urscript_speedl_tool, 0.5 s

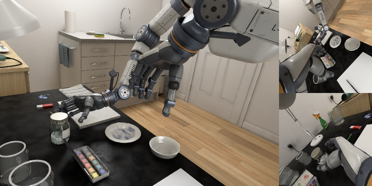R -202 327 573, -33 30 -90, -94 0 34, 81, tips 15 -2 125, 21 94 125, 4 95 125, -12 95 122, -28 97 106. L 52 166 391, -14 98 -11, 41 -5 -91, 80, tips 15 1 125, 21 -94 125, 4 -95 126, -12 -95 122, -28 -96 106. Camera 401, 4 36 93, 99 -11 0

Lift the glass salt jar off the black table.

speedl(in_tool([-0.002, 0.000, 0.072, 0.00, 0.00, 0.00]), a=5) # right
rq_move(54) # right
set_thumb([0.000, 0.005, -0.001]) # right
set_index([0.000, -0.003, -0.001]) # right
set_middle([0.000, -0.003, 0.000]) # right
set_ring([0.000, 0.000, 0.000]) # right
set_little([0.001, -0.003, 0.002]) # right
speedl(in_tool([0.004, -0.015, 0.012, -0.06, -0.11, 0.46]), a=5) # left
rq_move(41) # left
set_thumb([0.000, 0.000, 0.000]) # left
set_index([0.000, 0.000, 0.000]) # left
set_middle([0.000, 0.000, 0.000]) # left
set_ring([0.000, 0.000, 0.000]) # left
set_little([0.000, 0.000, 0.000]) # left
